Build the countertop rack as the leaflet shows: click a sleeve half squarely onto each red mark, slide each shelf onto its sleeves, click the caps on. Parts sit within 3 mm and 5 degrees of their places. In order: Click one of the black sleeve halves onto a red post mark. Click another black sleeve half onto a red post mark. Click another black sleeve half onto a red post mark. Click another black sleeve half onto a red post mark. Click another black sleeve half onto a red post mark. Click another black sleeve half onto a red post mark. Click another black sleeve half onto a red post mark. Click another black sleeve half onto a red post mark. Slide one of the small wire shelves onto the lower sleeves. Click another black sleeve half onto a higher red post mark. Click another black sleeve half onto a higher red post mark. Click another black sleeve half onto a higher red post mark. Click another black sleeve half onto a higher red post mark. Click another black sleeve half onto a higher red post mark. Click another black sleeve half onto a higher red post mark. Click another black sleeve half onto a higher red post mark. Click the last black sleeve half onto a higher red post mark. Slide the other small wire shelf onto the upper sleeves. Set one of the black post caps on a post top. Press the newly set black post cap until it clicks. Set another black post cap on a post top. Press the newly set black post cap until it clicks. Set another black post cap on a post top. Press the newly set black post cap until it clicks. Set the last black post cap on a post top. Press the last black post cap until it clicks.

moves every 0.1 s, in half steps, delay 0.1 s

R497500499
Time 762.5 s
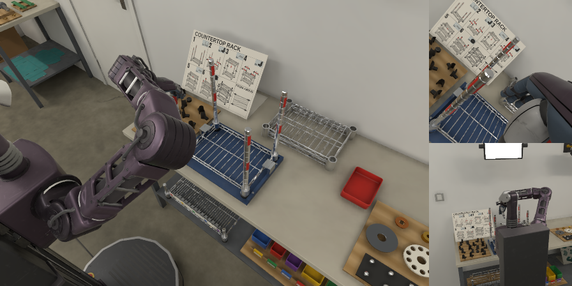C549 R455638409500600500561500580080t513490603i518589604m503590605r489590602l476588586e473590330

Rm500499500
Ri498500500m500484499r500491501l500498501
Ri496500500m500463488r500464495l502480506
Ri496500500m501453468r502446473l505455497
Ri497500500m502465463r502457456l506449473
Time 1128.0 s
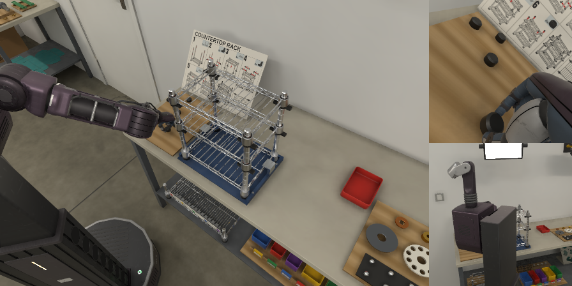C549 R434718465501600500563500578012t513522604i513556605m505537555r492534549l482533545e439635394

R484386523498510494500
R483384525498510494500
R490382528498508497500r499501499l500501499
R497384525498506497500
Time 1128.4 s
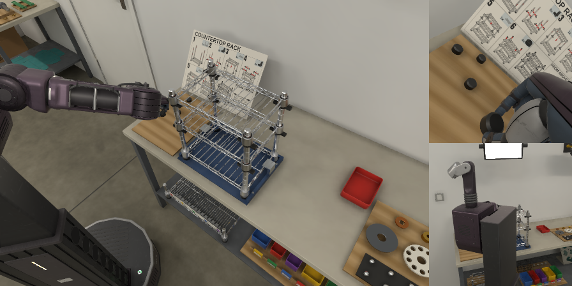C549 R432699468504600499568498574013t513522604i513556605m505538553r492535548l482534544e443624398

R508384523
R514384522497498499500e501320557
R523386521496494500500e483300551
R538384518498494501500e469320525
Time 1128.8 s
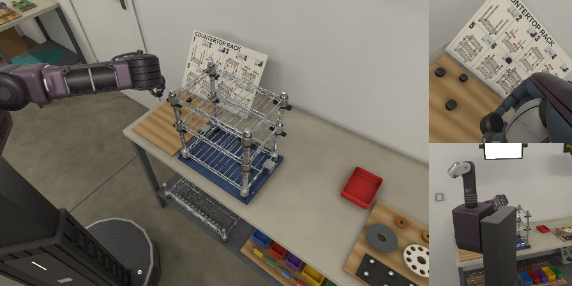C549 R433676473505600498569498572013t513522604i513556605m505538553r491535547l482535543e446600406

R548388515498494501500e466356496
R557392511499494503500e466384481
R565398508499494503500
R572406504501494502500
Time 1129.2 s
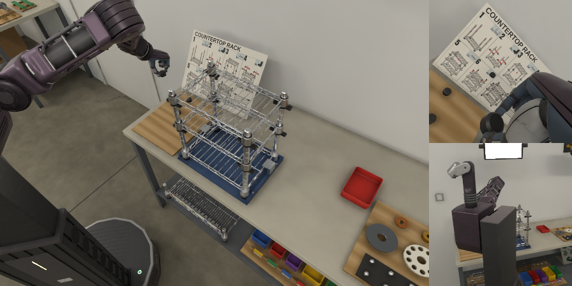C549 R442654476504600497566499575013t513522604i513556605m505538553r491535547l482535543e440569407

R581414500501496502500
R589422495503498501500
R597436487504500502500
R602452477
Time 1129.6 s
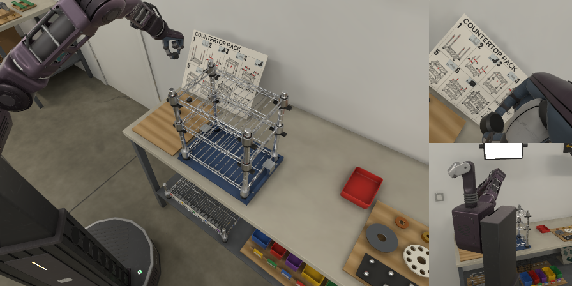C549 R458636477503600498564500577013t513522604i513556605m505538553r491535547l482535543e435557402

R607468466501500502500
R604480461500498500500
R589488464
R565494472498498501500
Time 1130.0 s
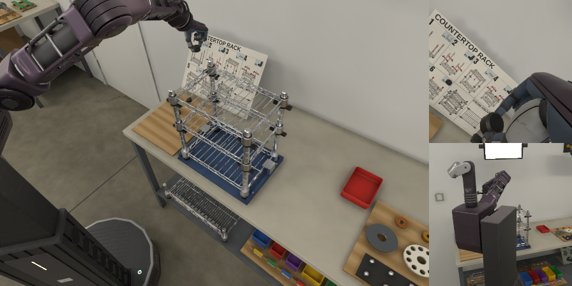C549 R482628470501600500563499577013t513522604i513556605m505538553r491535547l482535543e441565392

R534498483
hold
hold
hold
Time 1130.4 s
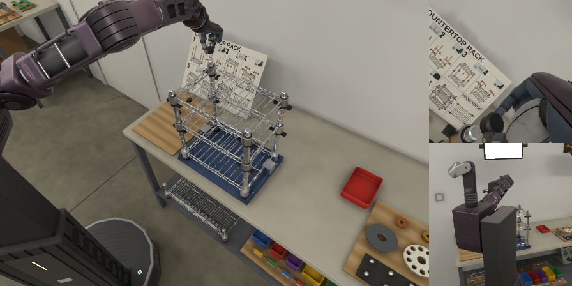C549 R489628467500600500563500578013t513522604i513556605m505538553r491535547l482535543e443568391

hold
R498518501
R498536501
R498542501
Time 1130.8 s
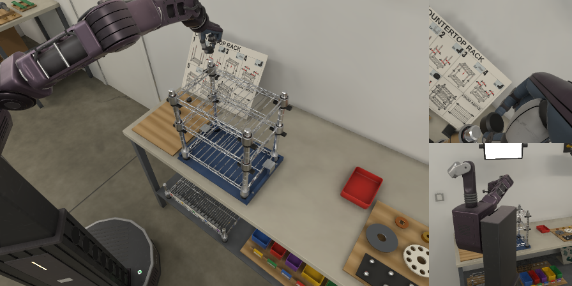C549 R489629467500600500563500578013t513522604i513556605m505538553r491535547l482535543e443568391

R498532501
R496522500
R496518500
R497516499
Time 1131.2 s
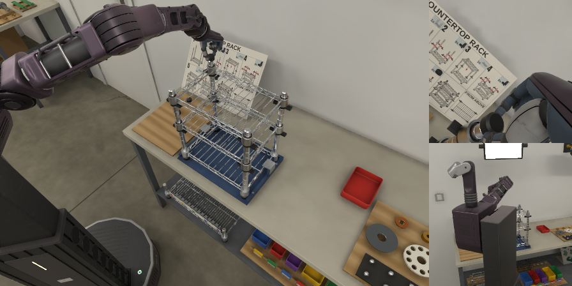C549 R489636467500600500563500578013t513522604i513556605m505538553r491535547l482535543e444571393

R497516499
hold
hold
hold
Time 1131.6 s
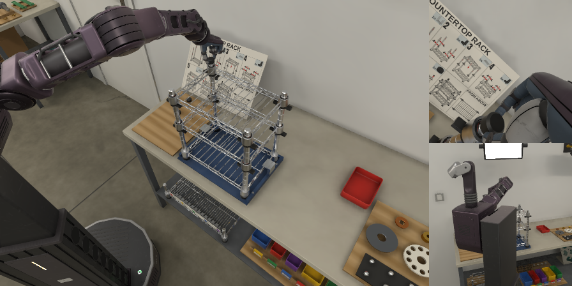C549 R489639467500600500563500578013t513521604i513556605m505538553r491535547l482535543e444572393

Rt500504499i500496499
Rt500499500i500499500
Rt500498500i500502500
Rt500496500i500504500
Rt500494500i500507500m500499502r500500501l500500501
Rt500495500m500500505r500498503l500499503
Rt500497500m500499506r500499505
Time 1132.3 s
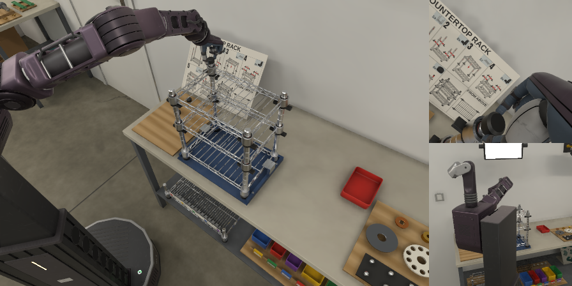C549 R489639467500600500563500578021t513516604i513562605m505537554r491535548l482535544e444572393

Rm500500506r500499503l501499504
Rm500500504r500500502l500500503
Rm500500503r500500502
hold
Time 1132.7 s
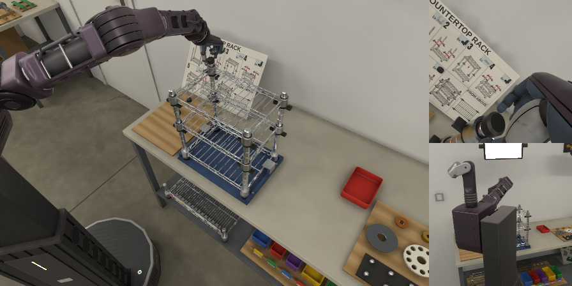C549 R489639467500600500563500578023t513514604i513564605m505537561r491534552l482533548e444572393

Rr500500502l501500501
Rr500500502
hold
Rl500499501
R497494499r500500501
R497486499
R493478497
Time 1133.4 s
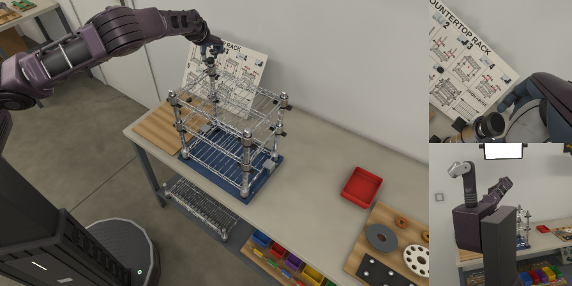C549 R489639467500600500563500578023t513514604i513564605m505536562r491534555l482533550e444572393

R489474490
R482478483
R476486475e489470483
R478500476e490474488
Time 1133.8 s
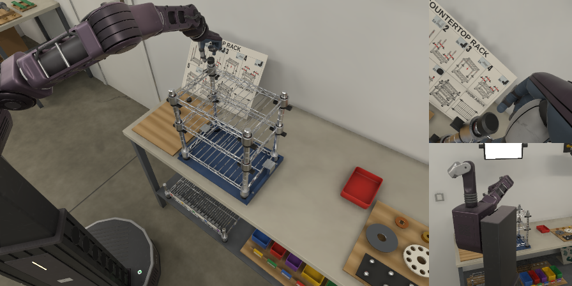C549 R487634465501600500563500578023t513514604i513564605m505536562r491534556l482533550e443568391

R485510484
R491520494
R494528499
R497534499
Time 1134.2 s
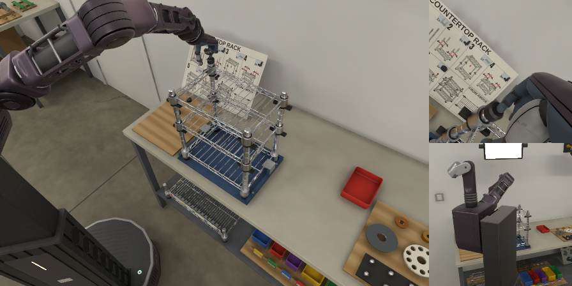C549 R485635462501600500563499578023t513514604i513564605m505536562r491534556l482533550e441564389

R497544499
R498548501
R498546501
Ri501499502
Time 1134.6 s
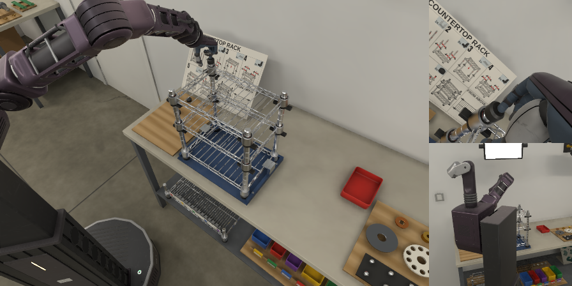C549 R484636462503600503563495578023t513514604i512565604m505536562r491534556l482533550e442565390

hold
hold
R498518501t500499500i501501502
R497492502490498507500
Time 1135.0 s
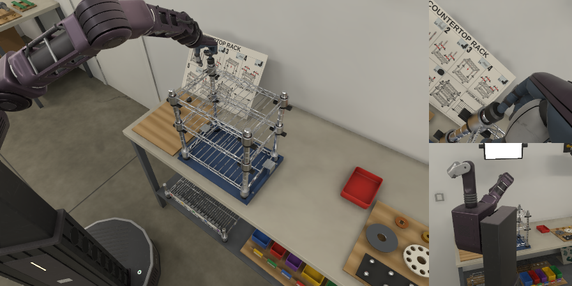C549 R484636462504600504563495578023t513514604i512564605m505536562r491534556l482533550e442564390

R493474507493498504500i502501502
R483458514498496501500
R459460522505492497500i500500499
R441474531512488492500
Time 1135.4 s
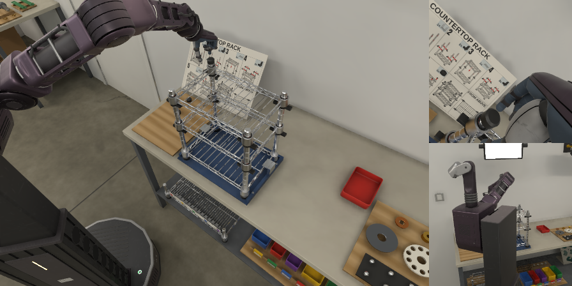C549 R483631464502600501561498579025t513514604i514566607m505536562r491534556l482533550e441563388

R436494534515488490500i499500499e472458527
R435510532516488492500e475464528
R432524520518490498500e503506491
R430536502521492503500
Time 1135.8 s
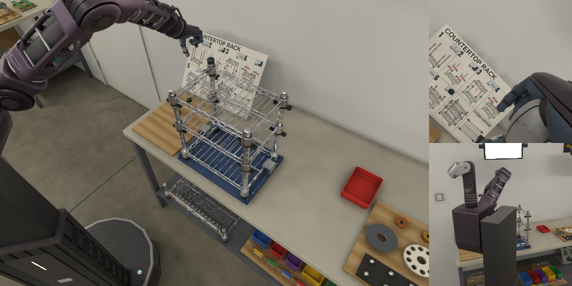C549 R471630470507599512554486583025t513513604i513565606m505536562r491534556l482533550e436555392

R437542488524494504500
R446542480524496504500
R459534481517498504500
R476518492508498502500
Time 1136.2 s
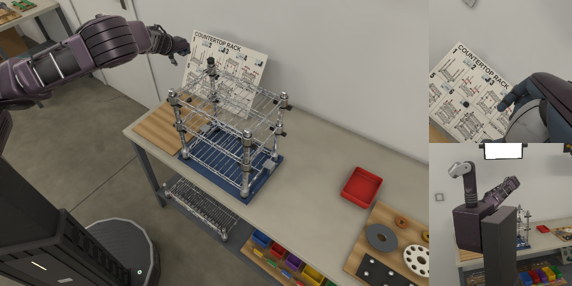C549 R460638468504596527552475582025t513513604i513566606m505536562r491534556l482533550e443569379

hold
R497502502500500500500
hold
hold
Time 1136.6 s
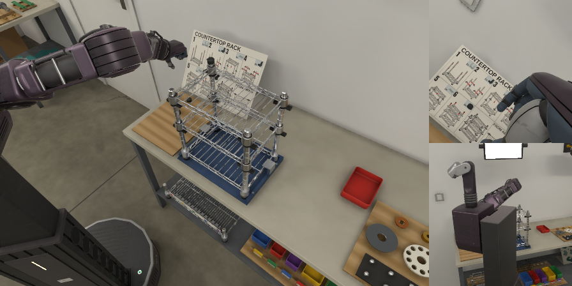C549 R458640468503596529552473581025t513513604i513566606m505536562r491534556l482533550e445573376

B500499500
R498498501 B506494500
B517484500
B529474500
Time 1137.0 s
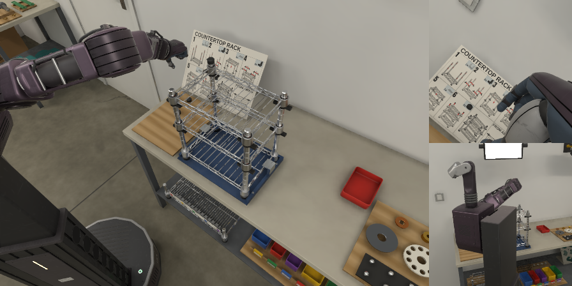C549 R459639468503595530552473581025t513513604i513566606m505536562r491534556l482533550e445573377

B535467500
B537466500
B531472500
B520482500
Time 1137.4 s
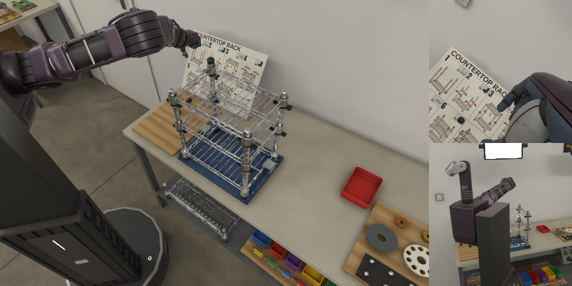C549 R470641488503596529552474582025t513513604i513566606m505536562r491534556l482533550e455574393

B508493500
hold
hold
hold
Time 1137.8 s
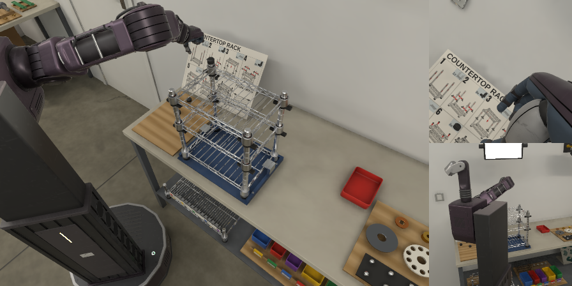C549 R471639490503596529552473581025t513513604i513566606m505536562r491534556l482533550e458573398

hold
hold
hold
hold
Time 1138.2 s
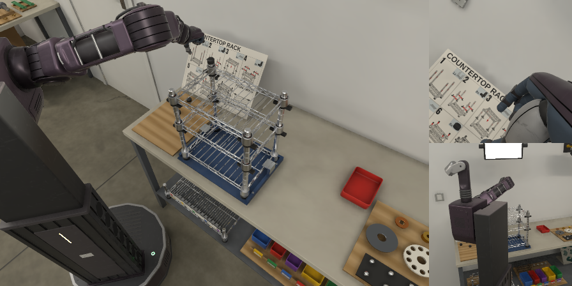C549 R472640491503596529552474581025t513513604i513566606m505536562r491534556l482533550e458573398

hold
hold
hold
R493528507498506501500
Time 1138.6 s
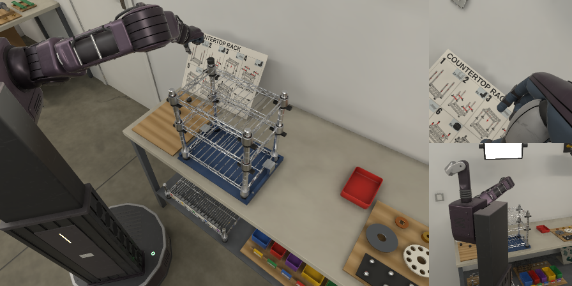C549 R472640490503596529552473581025t513513604i513566606m505536562r491534556l482533550e458573398

R486556516496512500500
R479582530491520501500
R476594540488524500500
R471600547488526500500
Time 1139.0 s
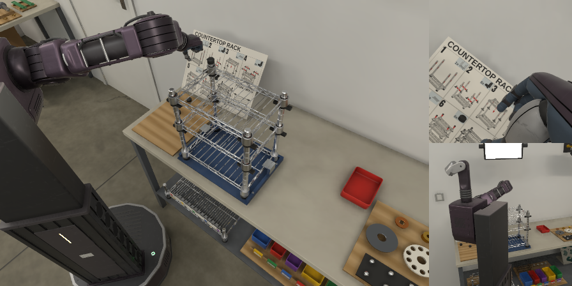C549 R469652494505597525560477577025t513513604i513566606m505536562r491534556l482533550e461581404

R470600550490526499500
R469600548490526499500
R471600547487526499500
R473600546487526499500
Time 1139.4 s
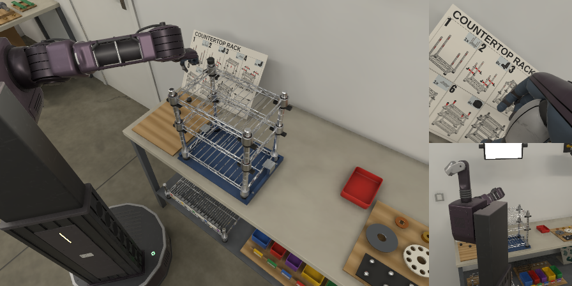C549 R464672503508598516573483567025t513513604i513566606m505536562r491534556l482533550e462596422

R473600546488528500500
R472602545489528502500
R474600541489528502500
R475602535492528505500
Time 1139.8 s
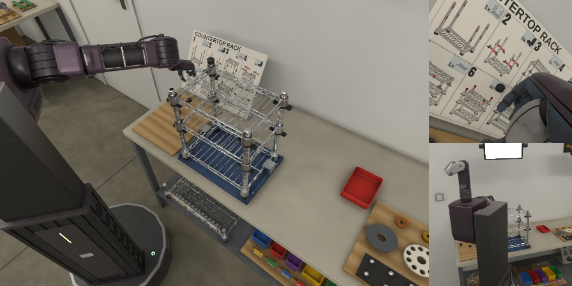C549 R459695513509599505585490551025t513513604i513566606m505536562r491534556l482533550e451618443

R478598529494528509500
R481584519496524512500
R486564511497518514500e451540534
R492536505
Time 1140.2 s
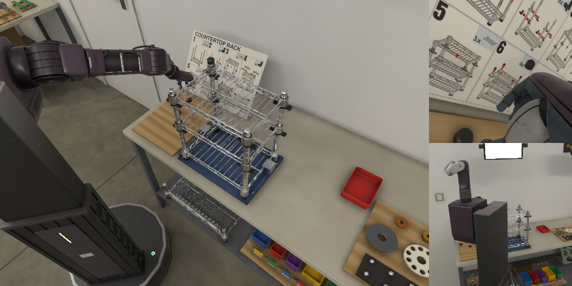C549 R455711517503600500593497537025t513513604i513566606m505536562r491534556l482533550e441629451

hold
hold
hold
hold
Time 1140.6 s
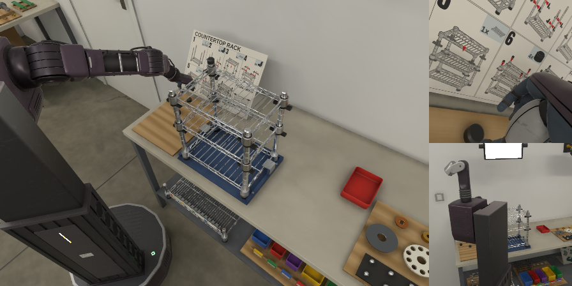C549 R454715518500600500594500535025t513513604i513566606m505536562r491534556l482533550e437631454

R498520497
R498544497501500502500
R498554497
R499546498
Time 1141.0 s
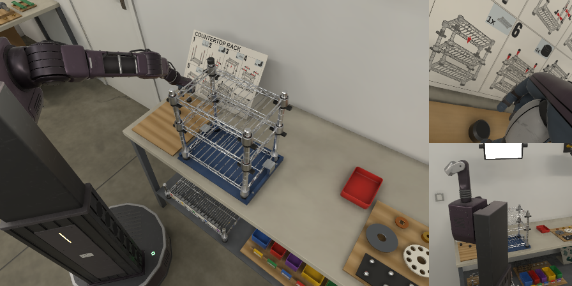C549 R454720518500600500594500535025t513513604i513566606m505536562r491534556l482533550e435634454

R498534497
R498522497
hold
hold
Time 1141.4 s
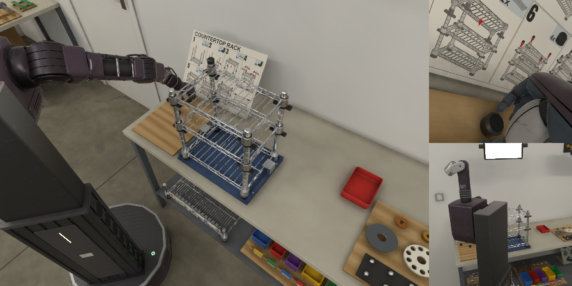C549 R454727518499600500594500535025t513513604i513566606m505536562r491534556l482533550e429640456

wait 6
Rt500505500i500495500
hold
Ri500495500
Rt500504500i500494500
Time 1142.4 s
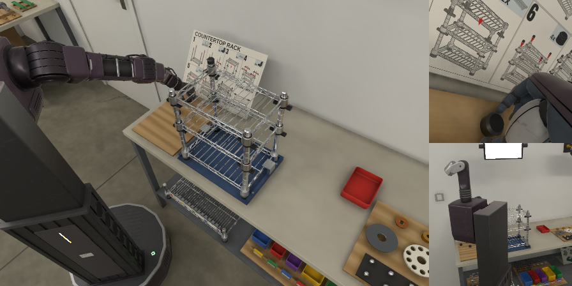C549 R454727518500600500594500535020t513517604i513562606m505536562r491534556l482533550e429640456

Ri500494500
Rt500504500i500494500
Rt500504500
Rt500503499i500495498
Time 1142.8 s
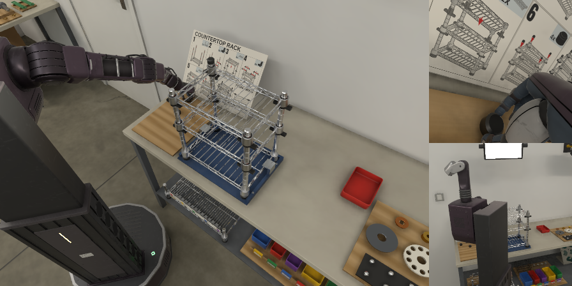C549 R454727518500600500594500535014t513520604i513557606m505536562r491534556l482533550e429640456

Rt500508498i501491497m500500498r500500498l501501498
Rm500500497
Rt501509498r500500497
Rm500500497l500500498
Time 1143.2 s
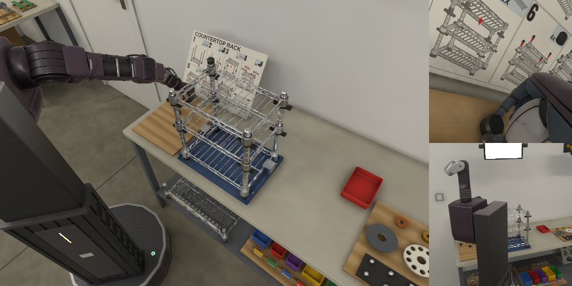C549 R454727518500600500594500535013t512520604i513555605m505537561r491534554l482533548e429640456

Rr500500498
Rm500500497r500500498l500500498
hold
R498494497i501492498m500500497r500500498l500501498
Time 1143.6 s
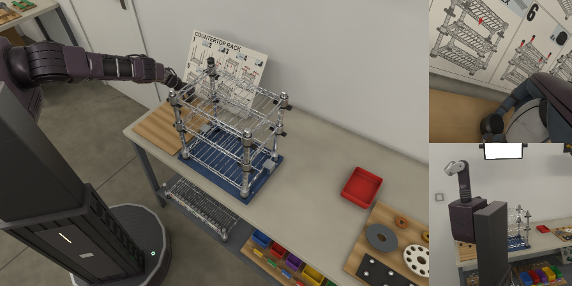C549 R454727518500600500594500535013t513520604i513555605m505537557r492534551l482534546e429640456

R498470497
R503442498m500500498r500501498l500501498
R515422497499502498500
R529414493497504495500
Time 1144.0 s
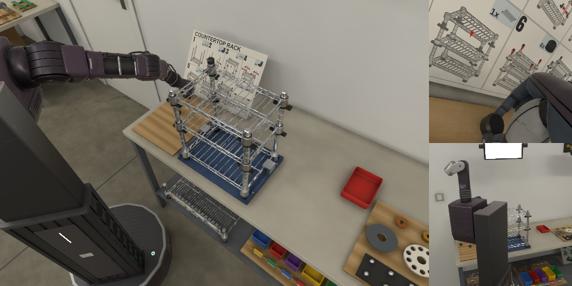C549 R455720517500600500594500535013t513520604i513555605m505537554r492534549l482535544e434636454

R547412488496506493500
R561414484496506493500t500508498m500501499r500501499
R568412480496508493500e542444477
R570410476496508493500e540442474
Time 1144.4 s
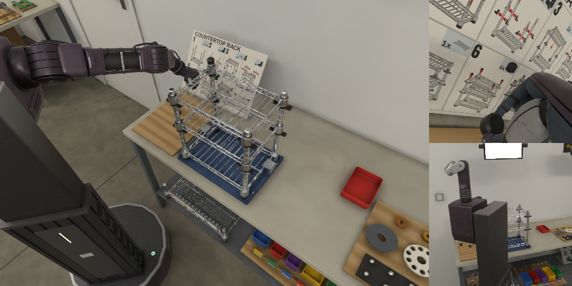C549 R465702515504600498595497532013t513520604i513555605m505537553r492535548l482535544e443626450

R569412470496508493500
R567414464497508495500
R564416456497508495500
R562418453498508497500
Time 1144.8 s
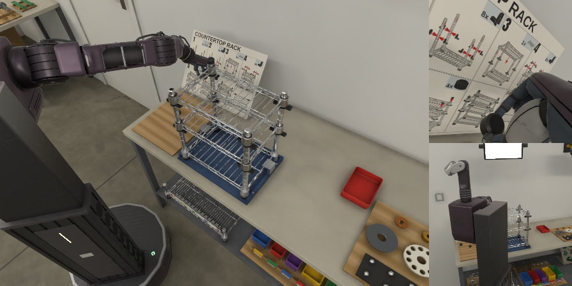C549 R479685509508600495596494526013t513520604i513555605m505538553r492535548l482535544e452615444

R562418448499506498500
R560422442499506498500
R561424436499506498500
R557426434500506500500
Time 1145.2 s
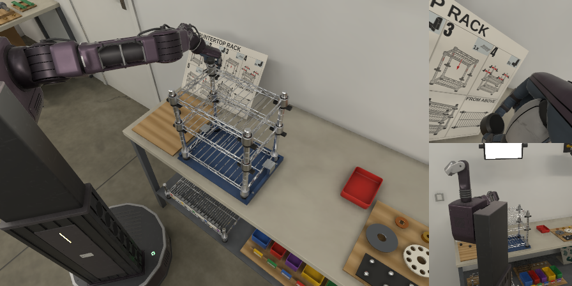C549 R492669498509599494597492522013t513520604i513555605m505538553r492535548l482535544e458604433

R558428431499508503500
R556430428499508503500
R555432426501508502500
R554432425501506502500e505462437
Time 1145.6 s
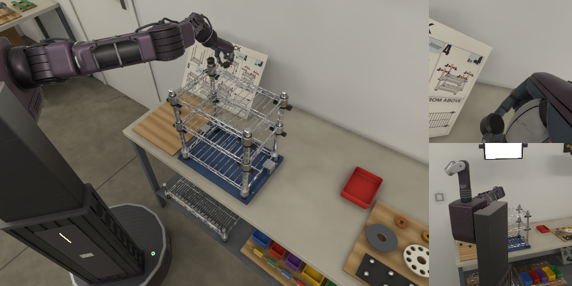C549 R504655484508599493598494517013t513520604i513555605m505538553r492535548l482535544e462594421

R554434422499506503500e502472441
R554436422499508503500
R556436421498510501500
R555436424500510500500
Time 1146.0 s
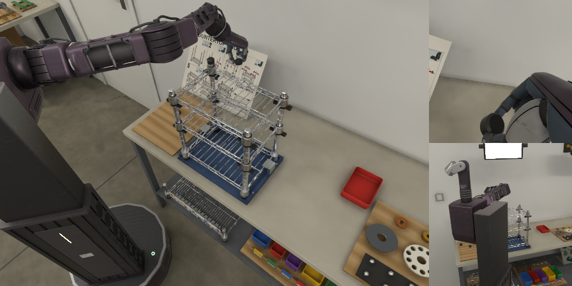C549 R515642469506600493599495512013t513520604i513555605m505538553r492535548l482535544e462587408

R557438423500512500500
R557442423500514500500
R559448421500516500500
R563454417500518500500
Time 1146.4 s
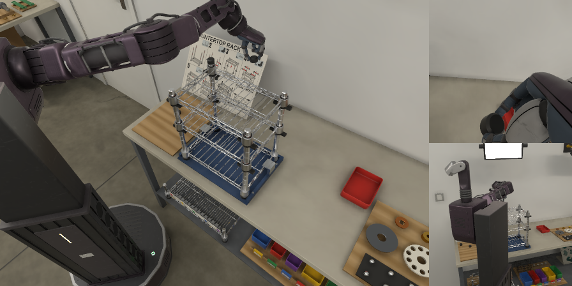C549 R529629451504600493600496502013t513520604i513555605m505538553r492535548l482535544e461582400

R561468413503520501500
R557482408503520501500
R550498401506516501500
R542510403508512502500
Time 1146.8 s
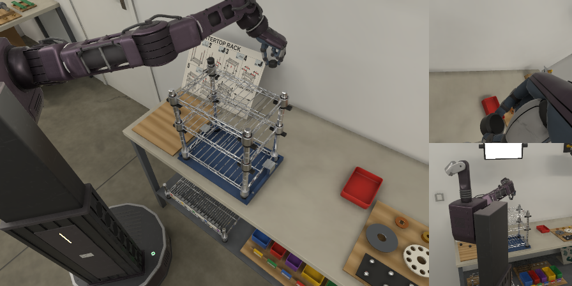C549 R540625435502600494599497490013t513520604i513555605m505538553r492535548l482535544e461582398

R531514416509510503500
R520512435507508503500
R508506464504504502500
R500502488
